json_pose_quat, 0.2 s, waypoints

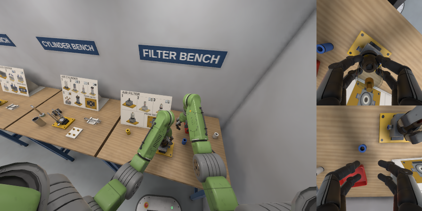R 544 -147 147, 0 0 -100, 17 98 0, 41, tips 18 -29 147, 18 29 147, -18 29 147, -18 -29 147. L 451 -8 106, 0 0 -100, -42 91 0, 30, tips 19 23 146, 18 -23 146, -18 -24 146, -18 24 146. Base. Camera 115 4 786, 70 5 -71, 7 -100 0
{"right": {"position": [0.544, -0.147, 0.147], "rotation": [0.002, -0.087, -0.996, 0.000], "gripper": 0.041, "thumb": [0.018, -0.029, 0.147], "index": [0.018, 0.029, 0.147], "middle": [-0.018, 0.029, 0.147], "ring": [-0.018, -0.029, 0.147]}, "left": {"position": [0.451, -0.008, 0.106], "rotation": [0.001, 0.214, -0.977, 0.001], "gripper": 0.030, "thumb": [0.019, 0.023, 0.146], "index": [0.018, -0.023, 0.146], "middle": [-0.018, -0.024, 0.146], "ring": [-0.018, 0.024, 0.146]}, "base": [0.000, 0.000, 0.000]}

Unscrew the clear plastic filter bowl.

{"right": {"position": [0.544, -0.146, 0.147], "rotation": [0.001, -0.085, -0.996, -0.002], "gripper": 0.042}, "left": {"position": [0.453, -0.008, 0.109], "rotation": [-0.001, 0.599, -0.801, -0.002], "gripper": 0.016, "thumb": [0.018, 0.001, 0.137], "index": [0.018, 0.008, 0.133], "middle": [-0.018, 0.009, 0.132], "ring": [-0.018, -0.007, 0.132]}, "base": [0.001, 0.001, 0.001]}
